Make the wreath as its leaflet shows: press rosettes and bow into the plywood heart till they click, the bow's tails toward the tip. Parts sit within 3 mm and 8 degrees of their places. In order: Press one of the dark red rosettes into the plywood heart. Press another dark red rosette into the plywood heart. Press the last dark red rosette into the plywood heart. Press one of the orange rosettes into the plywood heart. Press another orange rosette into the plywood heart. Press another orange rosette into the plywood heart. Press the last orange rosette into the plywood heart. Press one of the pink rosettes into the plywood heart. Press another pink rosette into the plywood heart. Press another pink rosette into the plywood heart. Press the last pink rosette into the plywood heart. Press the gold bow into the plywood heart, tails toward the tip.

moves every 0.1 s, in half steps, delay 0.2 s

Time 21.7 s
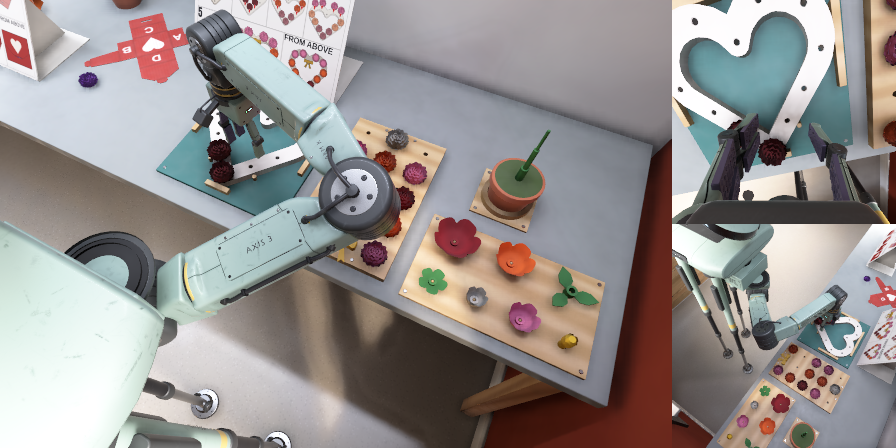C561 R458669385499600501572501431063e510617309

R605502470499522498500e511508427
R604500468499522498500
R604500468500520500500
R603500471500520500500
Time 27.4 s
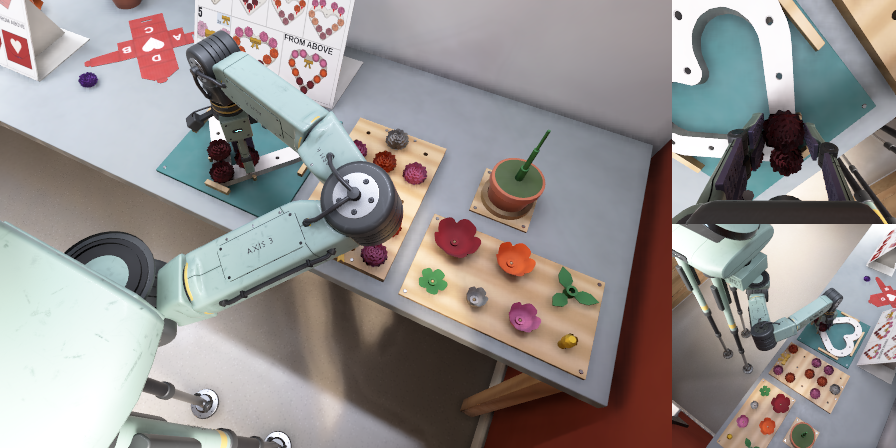C561 R450677384500600500531500405050e509617315

R501520502
R500520500
R500520500
R500520500
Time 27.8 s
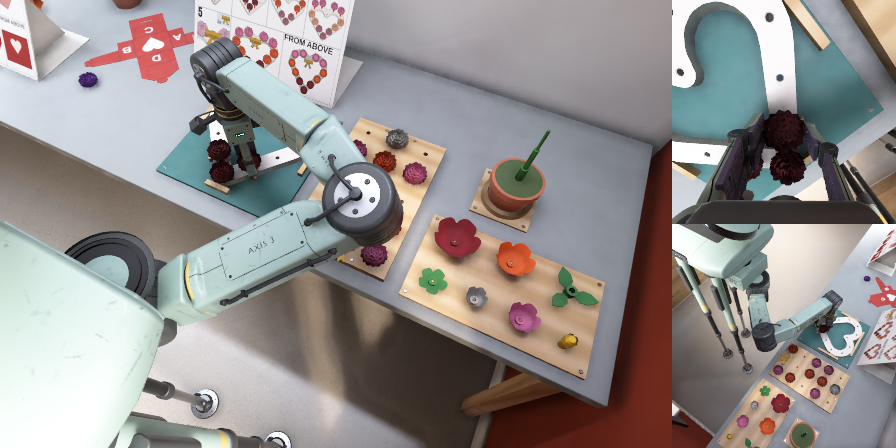C561 R451681384500600500531500405050e509619315

R500526500
R500526500
R500520500
hold
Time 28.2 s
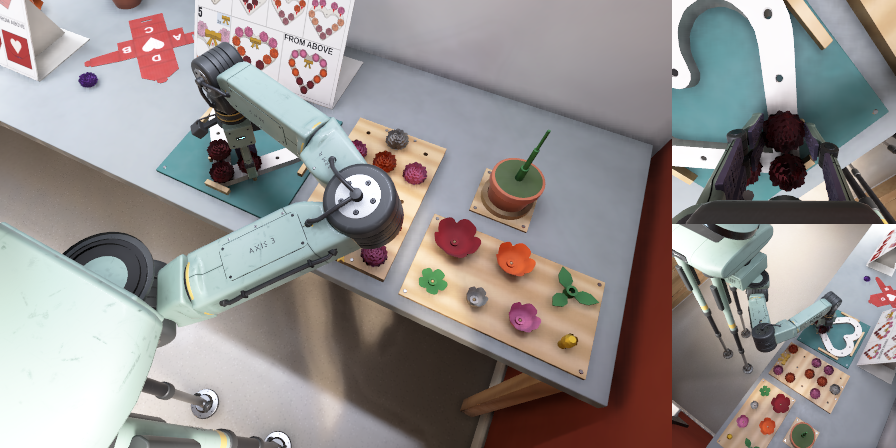C561 R451683384500600500531500405050e509619315

hold
R498508501
R498500501
R498496501
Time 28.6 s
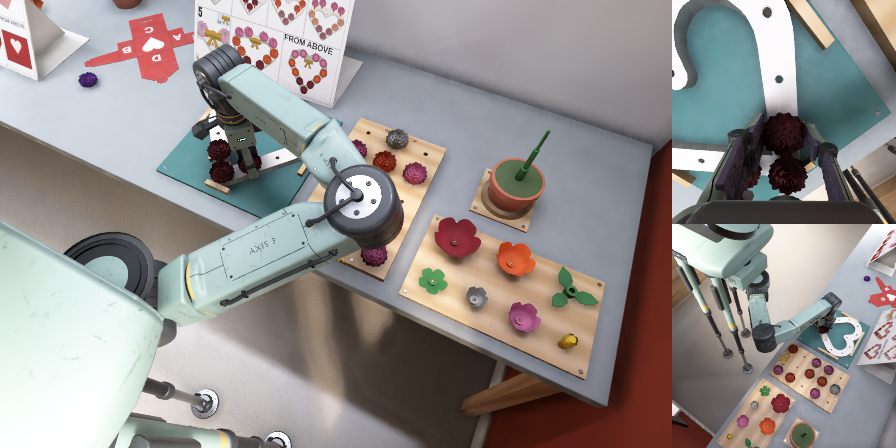C561 R451683384500600500531500405049e509619315

R500494500
R500494500
hold
hold
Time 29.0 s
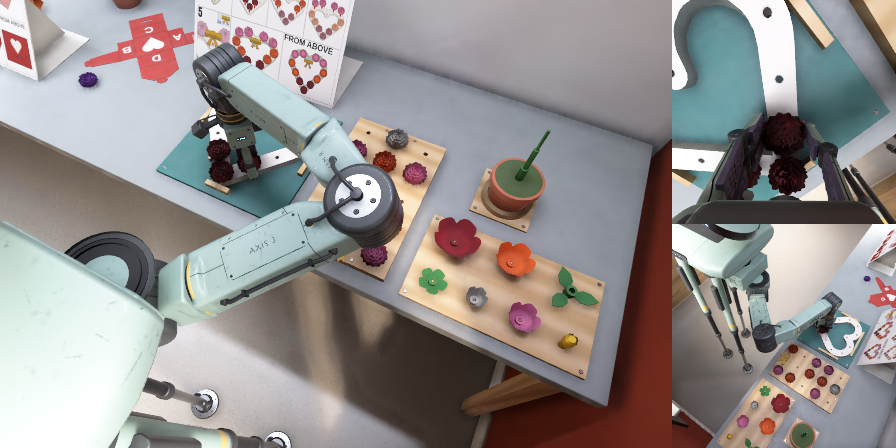C561 R451683384500600499531499405049e509619316

R500502500
R500506500503500501511
hold
R500500500500500500500
R500500500
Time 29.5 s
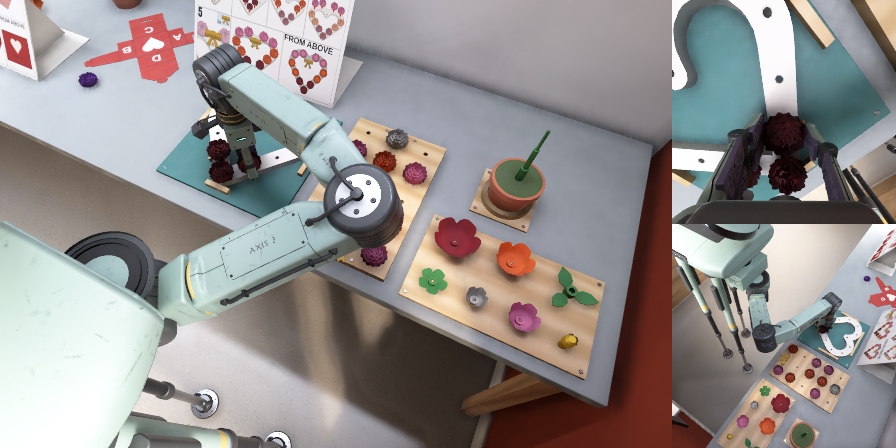C561 R451683384500600500531500405053e510620315

R500496500
R500476500
R503454498
R527442486
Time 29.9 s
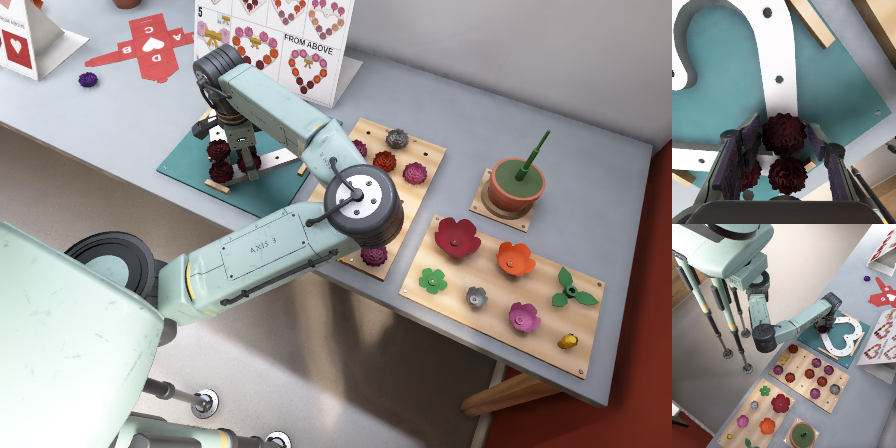C561 R451682384500600500531500405060e509619315

R554444473500500500503
R579462460
R592486454
R599498450
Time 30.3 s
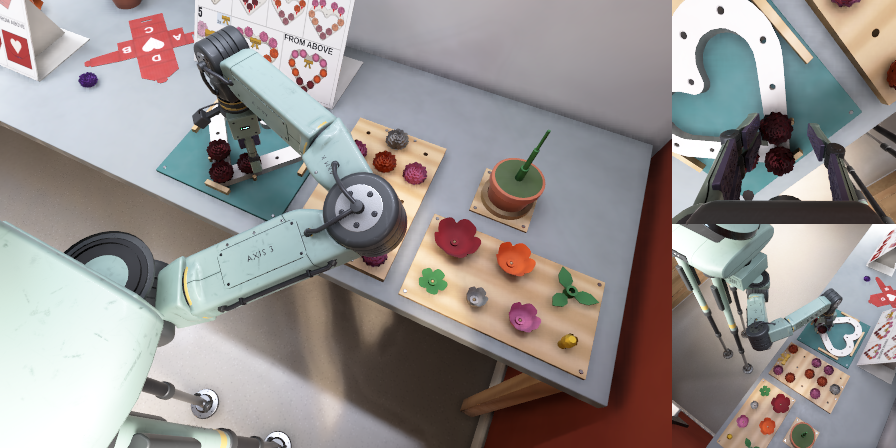C561 R459670380500600501531501405063e511616303

R602502447
R600502449
R602500450
R600500451
